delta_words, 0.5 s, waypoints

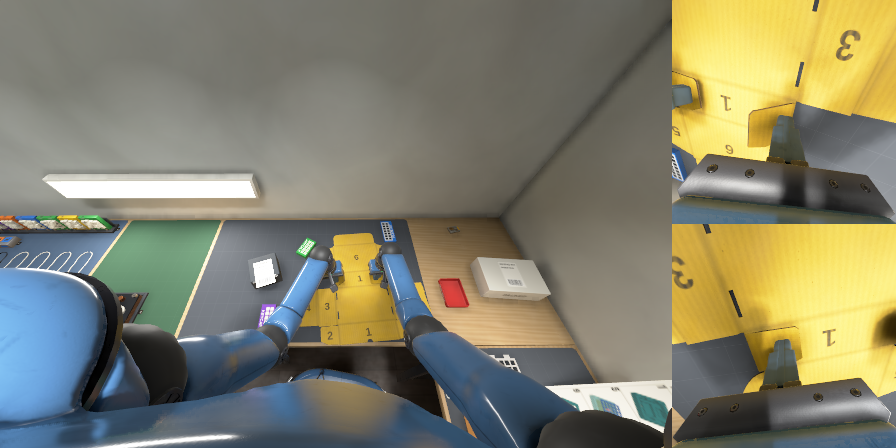R 174 903 436, -8 99 7, -99 -8 -9, 0. L -1 889 418, 22 97 8, -97 23 -8, 0. Base. Camera 925, 0 78 63, 100 0 0

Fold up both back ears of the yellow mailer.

R down 7 near 1 tipaway 0 L right 16 down 22 away 4 tipleft 8 open 1 B500500500
